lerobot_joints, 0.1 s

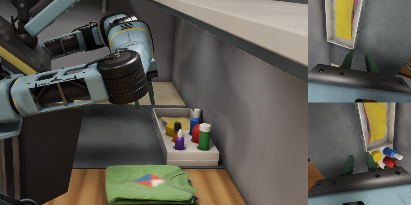R joints 144 28 -83 109 93 -100 -2, 510 -96 898, 25 -4 -97, 96 -13 25, 35. L joints 140 26 -80 104 90 -97 -20, 535 72 898, 26 -3 -96, -95 13 -27, 35. Torso joints 219. Base. Camera 241 -1248 1239, 24 93 -28, 97 -24 5
{"right_j1.pos": 143.7, "right_j2.pos": 28.2, "right_j3.pos": -82.7, "right_j4.pos": 108.8, "right_j5.pos": 93.0, "right_j6.pos": -99.6, "right_j7.pos": -1.7, "right_grip.pos": 32, "left_j1.pos": 140.4, "left_j2.pos": 25.6, "left_j3.pos": -79.9, "left_j4.pos": 103.6, "left_j5.pos": 89.8, "left_j6.pos": -97.3, "left_j7.pos": -20.0, "left_grip.pos": 32, "t1.pos": 219.0, "forward.pos": 0.0, "left.pos": 0.0, "turn_left.pos": 0.0}

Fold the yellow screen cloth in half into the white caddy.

{"right_j1.pos": 145.2, "right_j2.pos": 28.9, "right_j3.pos": -81.3, "right_j4.pos": 112.4, "right_j5.pos": 95.9, "right_j6.pos": -101.0, "right_j7.pos": 1.6, "right_grip.pos": 32, "left_j1.pos": 141.8, "left_j2.pos": 27.5, "left_j3.pos": -78.7, "left_j4.pos": 107.8, "left_j5.pos": 92.6, "left_j6.pos": -98.7, "left_j7.pos": -17.2, "left_grip.pos": 32, "t1.pos": 220.0, "forward.pos": -0.2, "left.pos": 0.0, "turn_left.pos": 0.0}
